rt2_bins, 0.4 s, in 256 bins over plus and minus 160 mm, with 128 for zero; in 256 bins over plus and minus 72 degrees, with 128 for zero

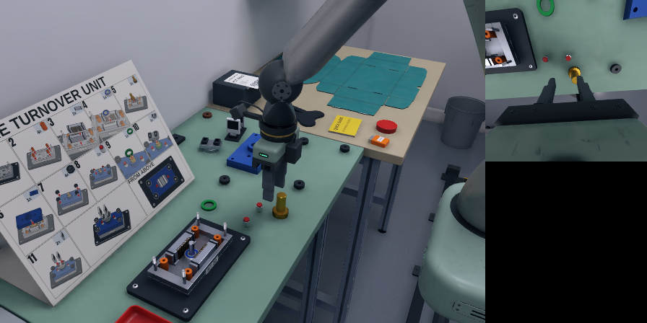R 438 146 941, 0 1 -100, 0 -100 -1, 42. Base. Camera 157 808 1467, 39 -74 -54, -88 -48 1

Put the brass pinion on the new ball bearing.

0 123 115 126 128 128 128 158 128 128 128
